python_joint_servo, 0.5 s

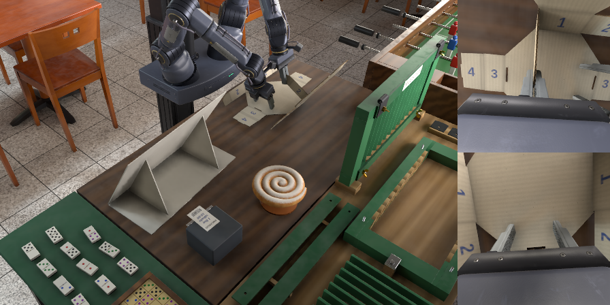R joints -1 38 10 101 -6 42 -76, 467 -73 17, 0 38 -93, 100 0 0, 70. L joints -42 36 -20 103 -23 39 42, 481 48 66, 29 1 -96, 3 -100 -1, 3. Torso joints 418. Base. Camera 1296 -1232 1046, -49 55 -68, 75 66 0
right.servo_j([-0.015, 0.655, 0.180, 1.765, -0.110, 0.726, -1.333])
right.gripper.move(0.070)
left.servo_j([-0.742, 0.621, -0.352, 1.800, -0.400, 0.675, 0.741])
left.gripper.move(0.003)
torso.move(0.418)
base.move(0.000, 0.000, 0.000)

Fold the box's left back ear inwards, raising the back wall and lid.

right.servo_j([-0.016, 0.669, 0.173, 1.771, -0.116, 0.709, -1.329])
left.servo_j([-0.534, 0.778, -0.205, 1.560, -0.161, 1.043, 0.566])
left.gripper.move(0.000)
torso.move(0.417)
